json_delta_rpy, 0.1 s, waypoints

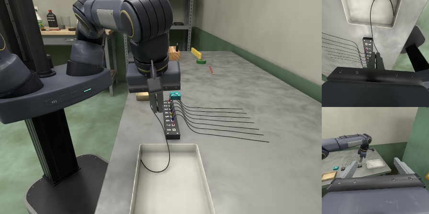R 343 -284 310, 92 38 -11, 39 -92 8, 110. L 597 -18 102, -14 32 -94, -81 -58 -7, 3. Camera 862 -368 328, -52 72 -46, 81 59 0

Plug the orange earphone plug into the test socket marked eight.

{"right": {"position": {"x": 0.1, "y": 0.3, "z": 0.0}, "rotation": {"roll": -0.1, "pitch": 0.0, "yaw": 0.0}}, "left": {"position": {"x": 19.0, "y": 30.1, "z": -24.8}, "rotation": {"roll": -0.5, "pitch": -0.4, "yaw": -0.2}, "grip": 0.04}}
